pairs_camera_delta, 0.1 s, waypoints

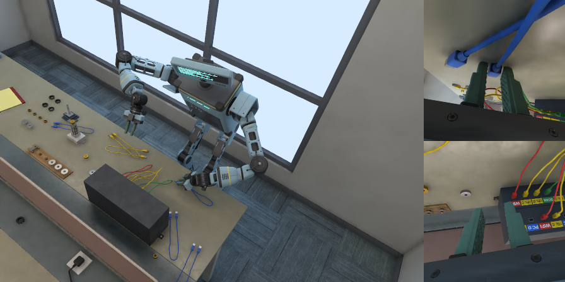R -487 -49 1859, -33 94 14, 92 35 -17, 27. L -190 246 1882, -72 16 68, -47 60 -65, 19. Base. Camera 1568, 12 -68 -72

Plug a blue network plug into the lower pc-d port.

R: position x=+0 y=+1 z=+0 rotation rx=-0.4 ry=+0.3 rz=+0.4 | L: position x=+0 y=+1 z=+0 rotation rx=-0.1 ry=+0.8 rz=-0.7 grip=-19 | base forward=+0 left=+0 turn_left=+0.0
